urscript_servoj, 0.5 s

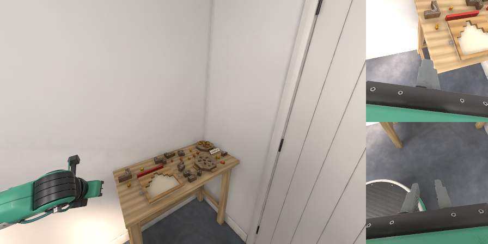R joints -48 -1 12 122 -140 45 -53, 256 -262 628, 59 26 -76, 43 -90 2, 30. L joints 82 67 -78 133 -130 83 73, 553 302 1046, 67 8 -74, 12 -99 0, 0. Torso joints 624. Base. Head -4 19. Camera 143 -3 1458, 94 -8 -32, -8 -100 0
servoj([-0.8328, -0.0110, 0.2091, 2.1301, -2.4353, 0.7820, -0.9329]) # right
rq_move(186) # right
servoj([1.4269, 1.1640, -1.3533, 2.3197, -2.2658, 1.4476, 1.2751]) # left
rq_move(255) # left
set_torso([0.624])
set_base([0.000, 0.000, 0.0000])
set_head([-0.0783, 0.3260])

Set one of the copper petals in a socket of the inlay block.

servoj([-0.8325, -0.0108, 0.2091, 2.1307, -2.4355, 0.7834, -0.9322]) # right
rq_move(254) # left
set_base([0.073, -0.102, 0.0392])
